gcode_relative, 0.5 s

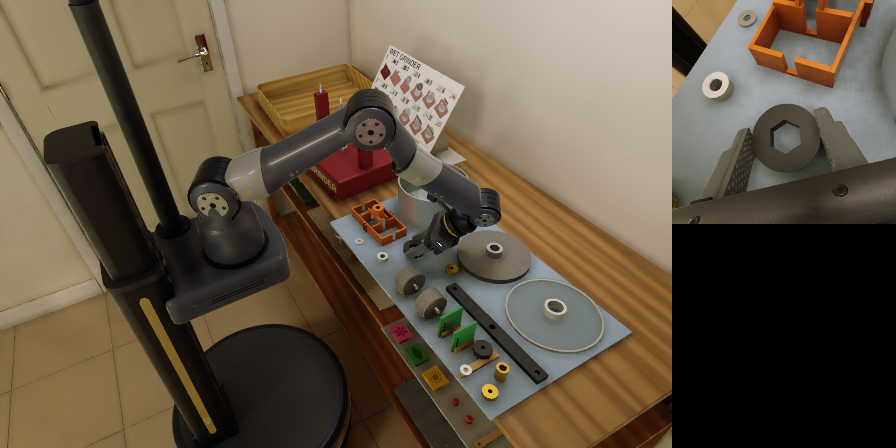R 473 -164 25, -44 52 -73, 77 64 0, 54. Base. Camera -44 -858 841, 31 70 -65, 89 -46 -7

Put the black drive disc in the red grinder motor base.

G91 G1 X-0.3 Y5.2 Z30.8 A0.1 B-0.1 C0.0 S44.3
